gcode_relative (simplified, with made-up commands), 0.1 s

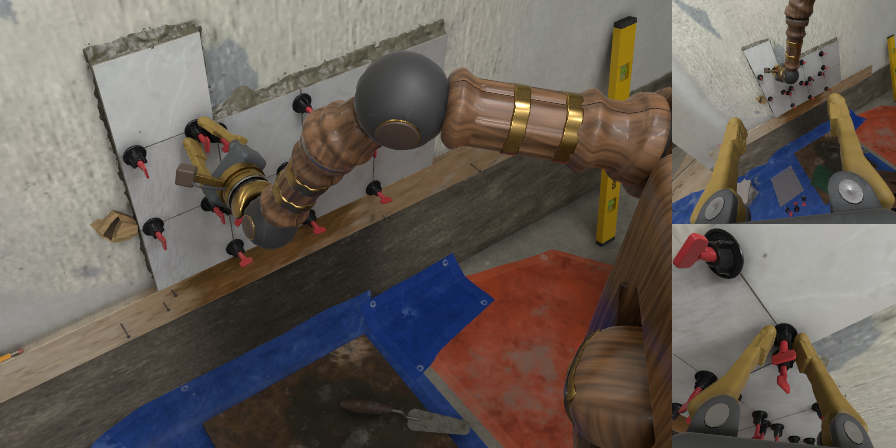R 666 -410 724, 70 -71 0, -52 -51 69, 22. L 379 101 795, 39 -92 -7, -92 -39 -7, 100. Camera 303 345 1373, 15 -68 -72, -98 -20 0

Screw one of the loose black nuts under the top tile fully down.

T1 G91 G1 X0.5 Y0.0 Z0.4 A5.6 B-5.7 C-0.3 S10.1
